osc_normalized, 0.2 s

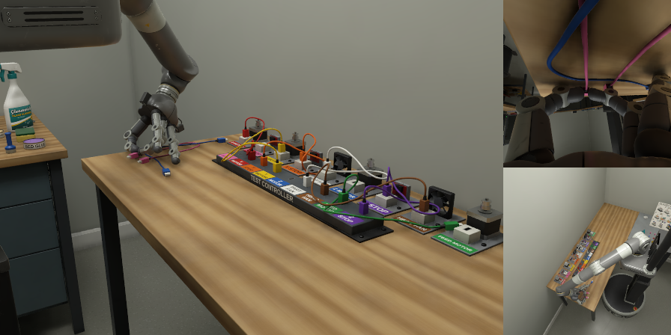R 376 411 13, -65 -27 -71, 25 -96 14, 5, tips 0 -17 158, 30 116 165, 0 12 160, -30 110 169. Base. Camera -124 -749 378, 57 76 -31, 80 -60 -1

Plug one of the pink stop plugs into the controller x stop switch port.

[-0.005, -0.001, 0.098, 0.000, 0.000, 0.000, 1.00, 0.000, 0.000, 0.000, 0.000, -0.016, 0.010, 0.000, 0.000, 0.000, 0.000, -0.044, 0.026, 0.000, 0.000, 0.000]
